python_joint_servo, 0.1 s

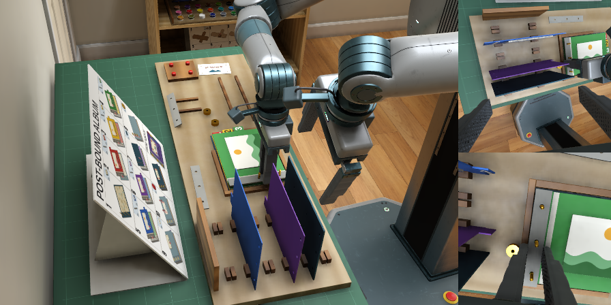R joints 71 4 -82 87 -109 95 87, 565 91 51, -1 0 -100, -10 -100 0, 21. L joints -43 130 37 97 -42 67 -162, 585 327 304, -3 -36 -93, -8 -93 36, 128. Torso joints 753. Base. Camera 959 926 924, -25 -71 -66, -95 31 3
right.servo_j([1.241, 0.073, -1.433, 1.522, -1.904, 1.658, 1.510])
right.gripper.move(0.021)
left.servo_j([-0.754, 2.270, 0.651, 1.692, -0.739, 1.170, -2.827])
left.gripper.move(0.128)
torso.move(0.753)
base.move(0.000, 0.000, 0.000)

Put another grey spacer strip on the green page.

right.servo_j([1.233, 0.074, -1.439, 1.520, -1.913, 1.650, 1.508])
right.gripper.move(0.000)
